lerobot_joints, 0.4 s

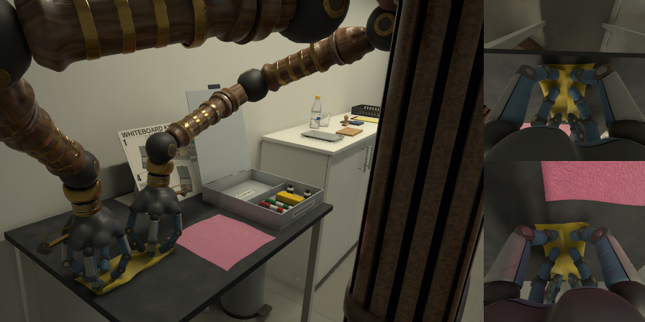R joints 1 66 -108 87 65 -64 -42, 500 222 22, 0 13 -99, -72 69 9, 37, tips 0 -30 179, 28 0 179, 0 27 179, -27 0 179. L joints 71 83 -132 111 70 -49 -86, 493 381 20, 0 -13 -99, 69 72 -10, 35, tips 0 28 177, 29 2 178, 0 -27 179, -27 0 179. Torso joints 481. Base. Camera -205 799 560, 56 -77 -30, -80 -60 6
{"right_j1.pos": 0.6, "right_j2.pos": 66.4, "right_j3.pos": -108.4, "right_j4.pos": 86.9, "right_j5.pos": 65.4, "right_j6.pos": -64.3, "right_j7.pos": -41.9, "right_grip.pos": 19, "right_thumb_x.pos": 0.0, "right_thumb_y.pos": -30.3, "right_thumb_z.pos": 178.5, "right_index_x.pos": 28.4, "right_index_y.pos": -0.4, "right_index_z.pos": 178.9, "right_middle_x.pos": 0.1, "right_middle_y.pos": 26.5, "right_middle_z.pos": 178.8, "right_ring_x.pos": -26.6, "right_ring_y.pos": 0.0, "right_ring_z.pos": 178.8, "left_j1.pos": 70.9, "left_j2.pos": 82.8, "left_j3.pos": -132.0, "left_j4.pos": 110.8, "left_j5.pos": 70.5, "left_j6.pos": -48.8, "left_j7.pos": -86.1, "left_grip.pos": 18, "left_thumb_x.pos": 0.0, "left_thumb_y.pos": 28.0, "left_thumb_z.pos": 177.3, "left_index_x.pos": 28.5, "left_index_y.pos": 1.6, "left_index_z.pos": 177.5, "left_middle_x.pos": -0.1, "left_middle_y.pos": -26.6, "left_middle_z.pos": 178.7, "left_ring_x.pos": -26.7, "left_ring_y.pos": 0.2, "left_ring_z.pos": 178.6, "t1.pos": 481.0, "forward.pos": 0.0, "left.pos": 0.0, "turn_left.pos": 0.0}

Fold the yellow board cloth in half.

{"right_j1.pos": 2.0, "right_j2.pos": 65.7, "right_j3.pos": -108.0, "right_j4.pos": 87.7, "right_j5.pos": 64.6, "right_j6.pos": -62.1, "right_j7.pos": -42.5, "right_grip.pos": 33, "right_thumb_x.pos": 0.0, "right_thumb_y.pos": -49.3, "right_thumb_z.pos": 178.8, "right_index_x.pos": 40.3, "right_index_y.pos": 0.3, "right_index_z.pos": 178.6, "right_middle_x.pos": 0.1, "right_middle_y.pos": 39.3, "right_middle_z.pos": 178.8, "right_ring_x.pos": -39.3, "right_ring_y.pos": 0.0, "right_ring_z.pos": 178.7, "left_j1.pos": 71.9, "left_j2.pos": 82.3, "left_j3.pos": -131.6, "left_j4.pos": 110.2, "left_j5.pos": 73.4, "left_j6.pos": -47.1, "left_j7.pos": -89.5, "left_grip.pos": 36, "left_thumb_x.pos": 0.0, "left_thumb_y.pos": 54.3, "left_thumb_z.pos": 179.3, "left_index_x.pos": 53.6, "left_index_y.pos": -1.6, "left_index_z.pos": 179.5, "left_middle_x.pos": -0.1, "left_middle_y.pos": -40.3, "left_middle_z.pos": 178.6, "left_ring_x.pos": -40.3, "left_ring_y.pos": 0.2, "left_ring_z.pos": 178.5, "t1.pos": 480.6, "forward.pos": 0.0, "left.pos": 0.0, "turn_left.pos": 0.0}
